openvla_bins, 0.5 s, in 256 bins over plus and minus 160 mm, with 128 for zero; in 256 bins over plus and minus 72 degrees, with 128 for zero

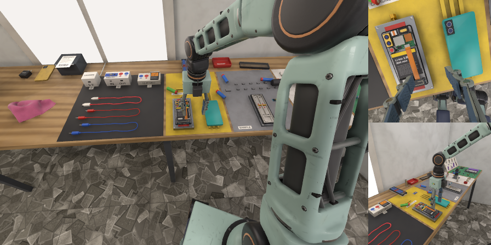R 43 -52 700, 0 61 80, 100 -5 4, 70. Base. Camera 595, 0 -61 -79

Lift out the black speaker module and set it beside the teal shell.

95 146 127 128 128 128 129 128 128 128
